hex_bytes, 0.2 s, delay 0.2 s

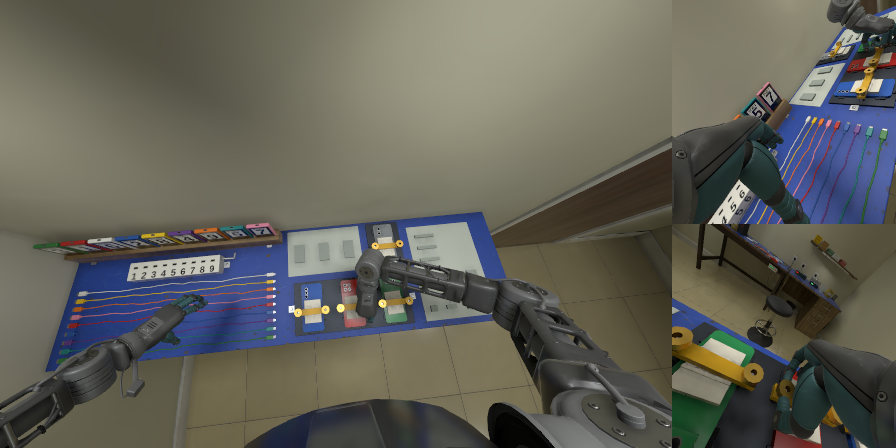R 107 838 20, -1 100 -1, -5 -1 -100, 9, tips 16 29 106, 20 63 107, 6 44 68, -10 40 60. L -423 708 -27, 0 100 0, -44 0 -90, 96, tips 15 12 123, 21 -106 124, 4 -106 125, -13 -107 122. Base. Head -9 69. Camera 864, 0 93 36, 100 0 0

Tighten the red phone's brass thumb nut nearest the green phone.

8017FC8088008008C4FFF8017E080E7F381C8108008007F48008097F0800800800800800800000800800800800800800800800800800800800800800800800800
